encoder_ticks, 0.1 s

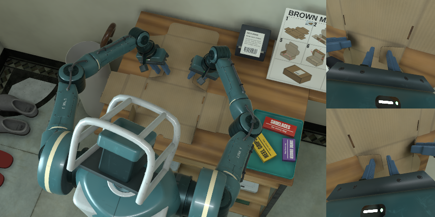R joints 69 11 -68 46 84 -77 27, 602 -45 53, -2 39 -92, -4 92 39, 33. L joints 79 19 -93 51 108 -67 21, 599 86 54, -1 -40 -92, 9 91 -40, 35. Torso joints 332. Base. Camera -292 -230 1613, 42 15 -89, 28 -96 -3
2836,2174,1271,2577,3001,1173,2351,33,2946,2264,988,2630,3275,1285,2288,35,332,0,0,2048

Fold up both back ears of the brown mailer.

2885,2227,1229,2715,2979,1087,2331,40,3018,2299,940,2766,3234,1246,2268,46,332,0,0,2048
